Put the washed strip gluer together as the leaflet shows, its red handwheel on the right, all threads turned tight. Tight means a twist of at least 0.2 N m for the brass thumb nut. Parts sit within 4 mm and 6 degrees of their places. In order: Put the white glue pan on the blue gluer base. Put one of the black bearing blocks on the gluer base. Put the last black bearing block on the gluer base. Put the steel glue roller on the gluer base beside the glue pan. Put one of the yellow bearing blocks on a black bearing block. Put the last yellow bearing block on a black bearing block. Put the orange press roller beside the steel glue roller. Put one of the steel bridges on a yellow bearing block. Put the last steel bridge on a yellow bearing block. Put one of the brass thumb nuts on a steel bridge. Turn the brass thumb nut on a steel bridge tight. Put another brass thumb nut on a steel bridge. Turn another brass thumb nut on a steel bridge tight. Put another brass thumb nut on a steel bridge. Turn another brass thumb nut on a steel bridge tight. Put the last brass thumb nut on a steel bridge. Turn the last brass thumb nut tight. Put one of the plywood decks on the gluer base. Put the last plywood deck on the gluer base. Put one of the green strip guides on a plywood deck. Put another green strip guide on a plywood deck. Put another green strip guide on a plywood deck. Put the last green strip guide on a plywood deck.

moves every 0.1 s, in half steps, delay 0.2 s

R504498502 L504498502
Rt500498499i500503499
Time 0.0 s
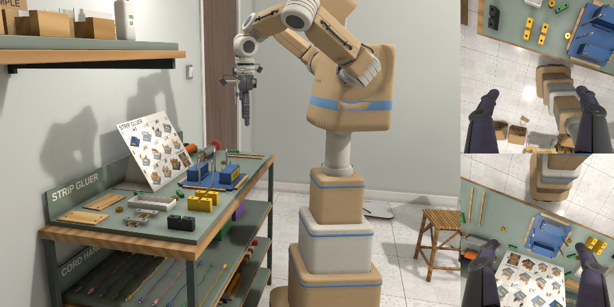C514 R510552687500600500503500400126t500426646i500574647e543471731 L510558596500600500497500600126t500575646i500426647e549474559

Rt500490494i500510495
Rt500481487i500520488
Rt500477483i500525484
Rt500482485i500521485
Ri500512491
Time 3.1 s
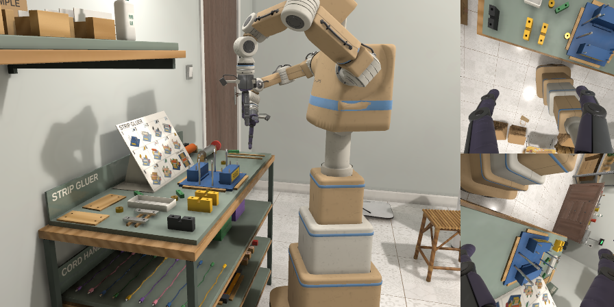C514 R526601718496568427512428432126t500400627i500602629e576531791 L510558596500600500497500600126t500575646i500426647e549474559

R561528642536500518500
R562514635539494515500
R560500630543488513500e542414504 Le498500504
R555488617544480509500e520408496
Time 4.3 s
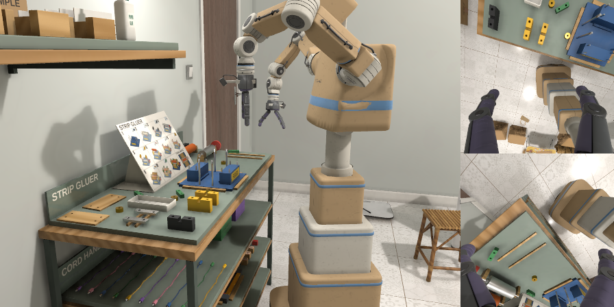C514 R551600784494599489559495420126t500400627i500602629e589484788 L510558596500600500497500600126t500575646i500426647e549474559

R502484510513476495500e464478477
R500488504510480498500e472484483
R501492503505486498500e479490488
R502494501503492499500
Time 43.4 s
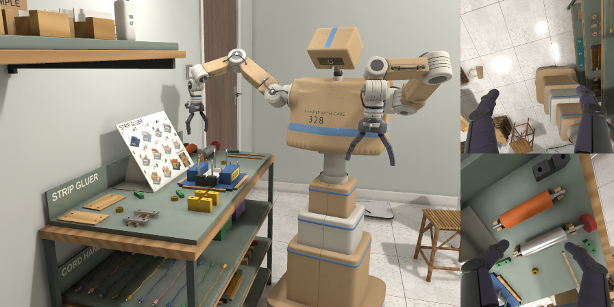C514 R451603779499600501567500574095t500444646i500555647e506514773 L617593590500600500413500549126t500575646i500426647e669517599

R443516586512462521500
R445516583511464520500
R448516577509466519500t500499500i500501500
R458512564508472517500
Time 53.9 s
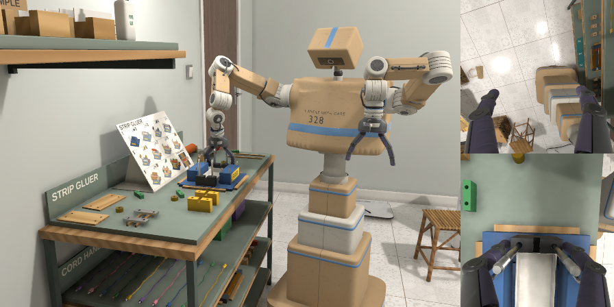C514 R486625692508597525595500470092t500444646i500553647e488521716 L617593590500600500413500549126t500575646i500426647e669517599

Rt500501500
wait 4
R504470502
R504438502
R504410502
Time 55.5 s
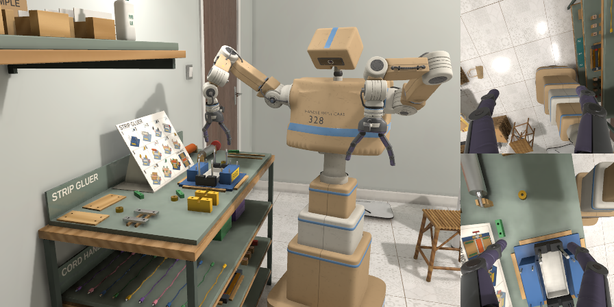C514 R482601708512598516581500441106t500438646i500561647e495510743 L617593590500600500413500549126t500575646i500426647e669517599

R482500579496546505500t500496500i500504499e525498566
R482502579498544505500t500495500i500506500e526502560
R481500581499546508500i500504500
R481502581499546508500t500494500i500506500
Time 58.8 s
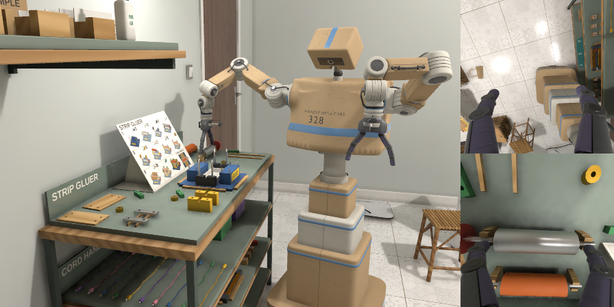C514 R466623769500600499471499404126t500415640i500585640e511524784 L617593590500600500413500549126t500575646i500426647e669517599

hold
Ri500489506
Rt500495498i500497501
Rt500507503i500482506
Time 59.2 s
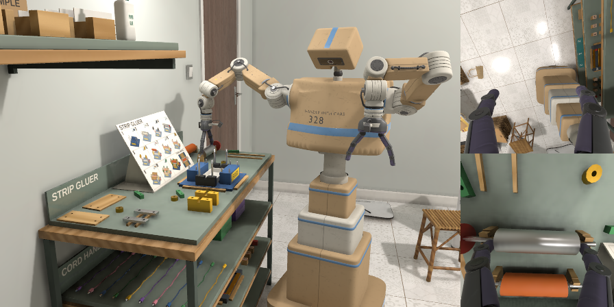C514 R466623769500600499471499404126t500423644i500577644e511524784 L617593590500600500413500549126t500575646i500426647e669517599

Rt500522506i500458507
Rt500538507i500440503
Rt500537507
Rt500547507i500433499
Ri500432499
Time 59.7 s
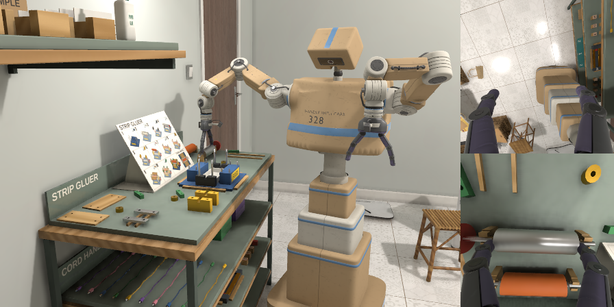C514 R466623769500600500471499404126t500423644i500574645e511524784 L617593590500600500413500549126t500575646i500426647e669517599

hold
hold
R502470501
R503442499
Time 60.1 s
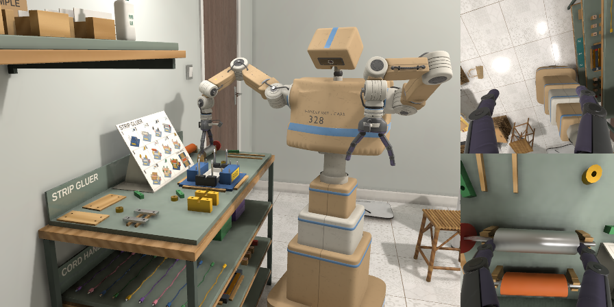C514 R466623769500600500471500404126t500423644i500574646e511524784 L617593590500600500413500549126t500575646i500426647e669517599

R506418487
R510412474
R510420449
R512440429
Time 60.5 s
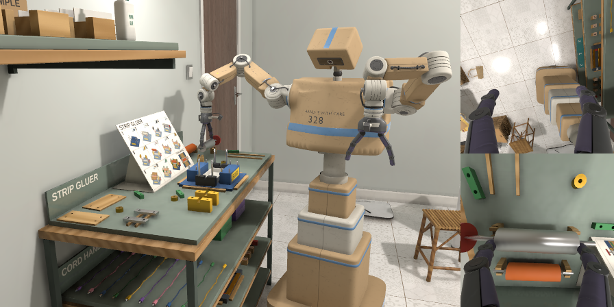C514 R467610766499600499471499404126t500424645i500574646e515517783 L617593590500600500413500549126t500575646i500426647e669517599

R514462416
R516474411
R516480411
R517480409
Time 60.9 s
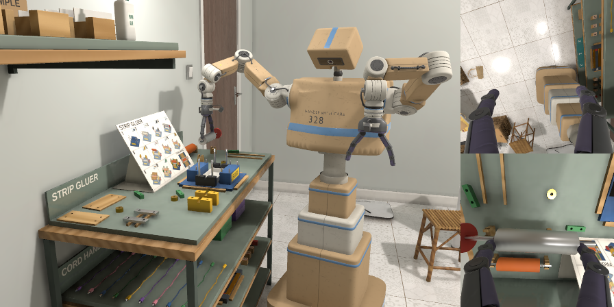C514 R469601750500600500471500404126t500424645i500574646e513514779 L617593590500600500413500549126t500575646i500426647e669517599

R517480409e468482450
R517480409e470478445
R517480409e468484444
R517480409e467492441
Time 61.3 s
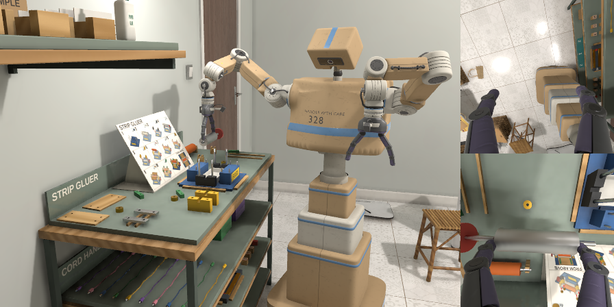C514 R471598731500600500471500404126t500424645i500574646e507511770 L617593590500600500413500549126t500575646i500426647e669517599

R516480411e471490438
R516480411e476486432
R515478408e479484425
R515478408e483486422
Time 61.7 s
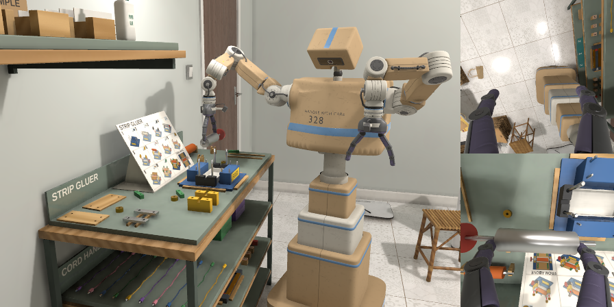C514 R474595712500600500471500404126t500424645i500574646e500509758 L617593590500600500413500549126t500575646i500426647e669517599

R517478409
R517476409
R515476408
R515478408e495496414
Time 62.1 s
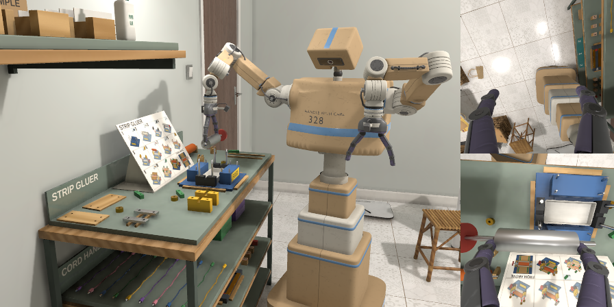C514 R476592692500600500471500404126t500424645i500574646e498505742 L617593590500600500413500549126t500575646i500426647e669517599

R515486413e491508419
R514496421e491516423
R509518445t500546506i500431498e487526441
R507540470
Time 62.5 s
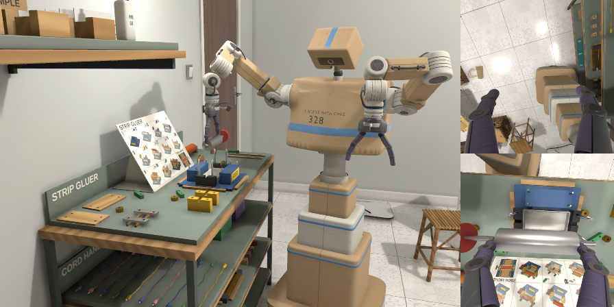C514 R479591674500600500471500404126t500424645i500574646e497506725 L617593590500600500413500549126t500575646i500426647e669517599

R505554489
R503556499
R502554501
R504546502
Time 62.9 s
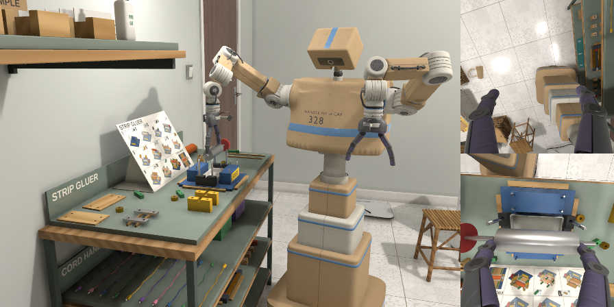C514 R479602669500600499471499404126t500424645i500574646e493512721 L617593590500600500413500549126t500575646i500426647e669517599

R504528502
R503512503
R504502502
R502498501
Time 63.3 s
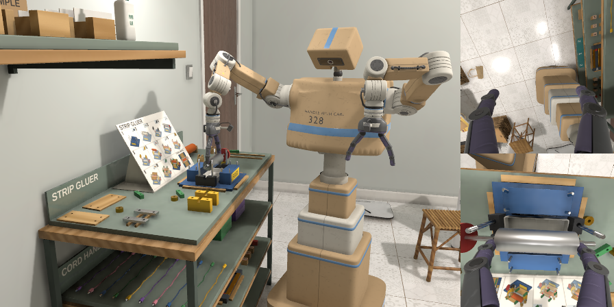C514 R479610669500600499471499404126t500424645i500574646e490516720 L617593590500600500413500549126t500575646i500426647e670517599

hold
hold
hold
hold
hold
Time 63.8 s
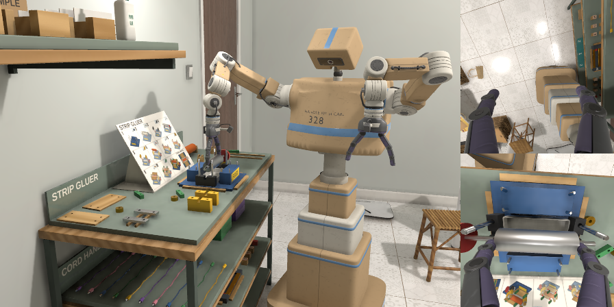C514 R479611669500600499471499404126t500424645i500574646e490516719 L617593590500600500413500549126t500575646i500426647e669517599

R504492502
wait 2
R503498503504502500500
R503504503507502499500
R503510503t500545506i500430498
R504510502
R503510503
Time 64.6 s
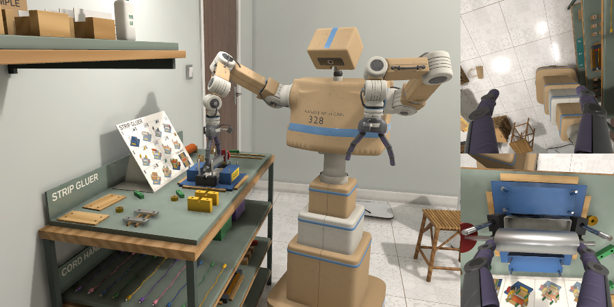C514 R479612670500600502470502404126t500424645i500574646e490517717 L617593590500600500413500549126t500575646i500426647e669517599

R504510502
R504510502
R504510502
R502512501
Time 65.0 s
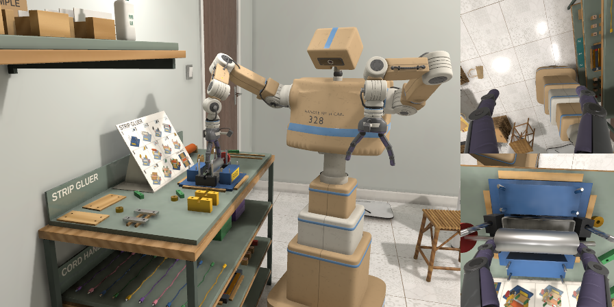C514 R479616670500600502470502405126t500423645i500574646e489519716 L617593590500600500413500549126t500575646i500426647e669517599

R502510501
hold
R504496502
hold
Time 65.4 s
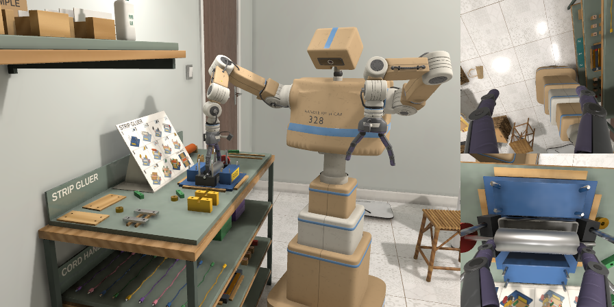C514 R479620670500600502471502404126t500423645i500574646e489520716 L617593590500600500413500549126t500575646i500426647e669517599

hold
R504496502t500522506i500464506
Rt500501500i500500501
Rt500498500i500502500
Rt500496499i500504499
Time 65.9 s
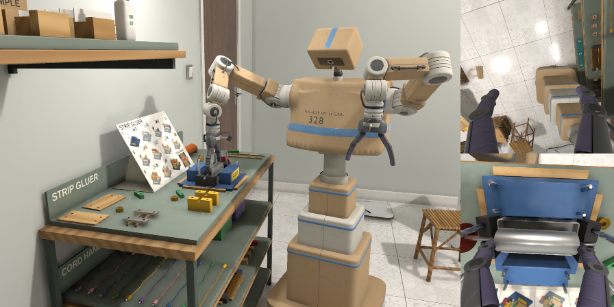C514 R479620670500600501470501404126t500423644i500575645e488521716 L617593590500600500413500549126t500575646i500426647e669517599

Rt500491496i500508496
Rt500493495i500508495
Rt500497497i500505497
Rt500501500i500501499
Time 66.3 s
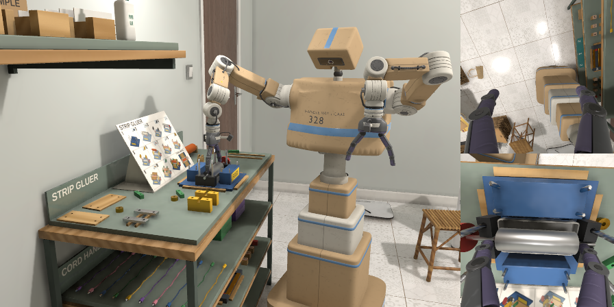C514 R479620670500600502470502404126t500415641i500582642e489520716 L617593590500600500413500549126t500575646i500426647e669517599

Rt500502501
hold
hold
Rt500501500
hold
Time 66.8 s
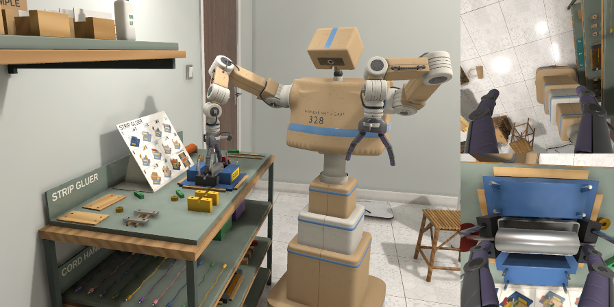C514 R479620670500600502470502404126t500417641i500583641e489520715 L617593590500600500413500549126t500575646i500426647e669517599

hold
R502470501
R502442501500498500500i500498501
R504428502500490500500t500504502i500491504
R504430500500482500500t500504503i500495503
R505444498500470500500e511482500
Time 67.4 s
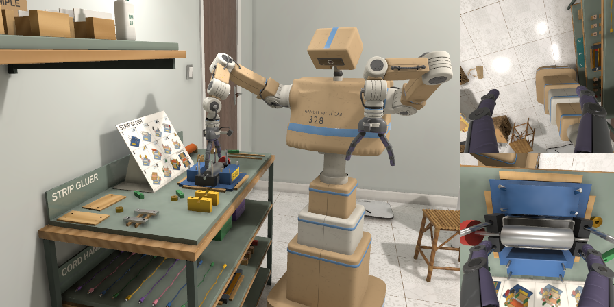C514 R479611670501600502473502404126t500418641i500581642e491516718 L617593590500600500413500549126t500575646i500426647e669517599

R506458496500462500500t500507503i500488504e505492498
R506472496500458500500t500503502i500497502
R506476496500456500500t500504501i500493503
R506480496500456500500t500517505i500476506e503496493
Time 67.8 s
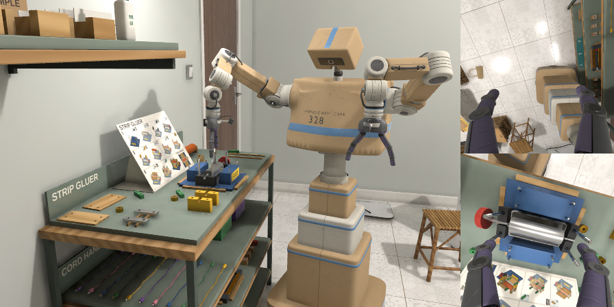C514 R480602669500600501499501400126t500425645i500572646e493512719 L617593590500600500413500549126t500575646i500426647e669517599

R509482495498456499500t500504501i500496500e501502494
R506484496498456499500t500503500e503498493
R506484496500456500500t500501500i500501499
R506484496500456500500t500501499i500502498
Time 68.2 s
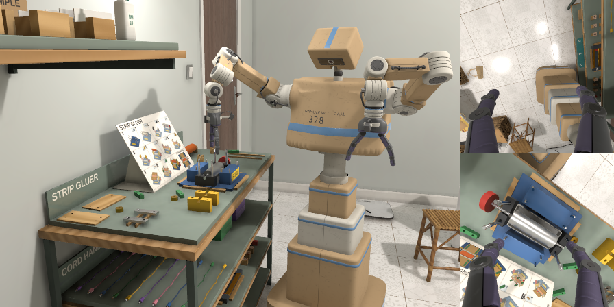C514 R481598668500600501530501405115t500432647i500563649e493511719 L617593590500600500413500549126t500575646i500426647e669517599

R508486497500456500500t500502501i500495501
R508486497498456499500t500515502i500477502e501500494
R506486496498456499500t500504499i500499499e498504495
R506488496500456500500i500502498e501502492
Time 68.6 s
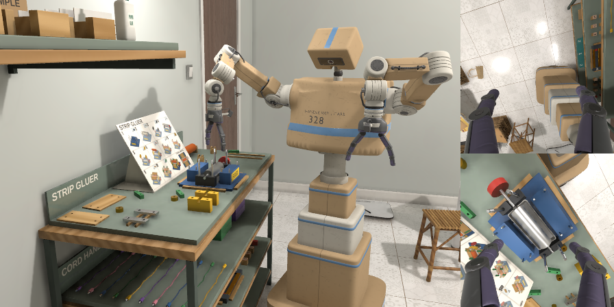C514 R482596667500600500559500419107t500436648i500559649e495509718 L617593590500600500413500549126t500575646i500426647e669517599

R506488496500456500500t500497497i500505497
R506488496500456500500t500501499i500501498
R506488496500460500500t500504499i500498499
R505492498500476500500t500509501i500489501
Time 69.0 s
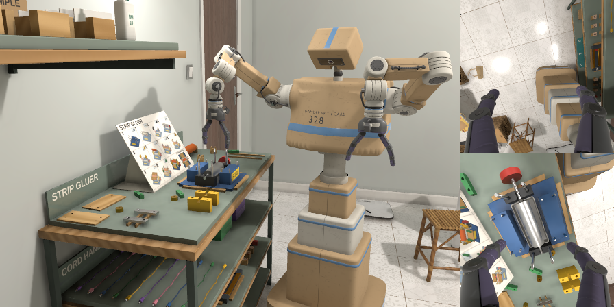C514 R482594665500600500581500442101t500440646i500557647e496508718 L617593590500600500413500549126t500575646i500426647e669517599

Rt500502500i500498500
Ri500501500
hold
hold
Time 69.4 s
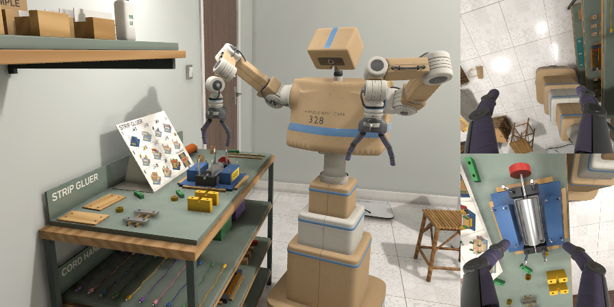C514 R483593665500600500587500451093t500444646i500553647e496508717 L617593590500600500413500549126t500575646i500426647e669517599

B506500504
B515500512
R501498498500498500500 B525500519
B532500524
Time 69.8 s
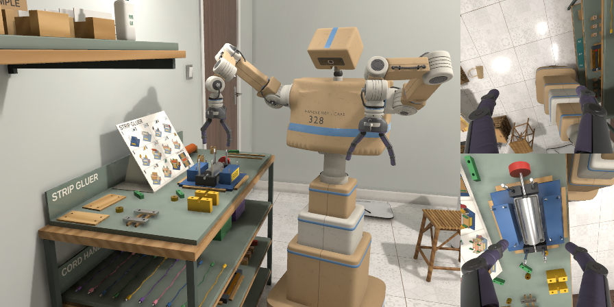C514 R482593661500600500588500452097t500443646i500556647e495508713 L618593589500600500412500547126t500575646i500426647e669517597

B534500526
B532500525
B524500519
B515500512
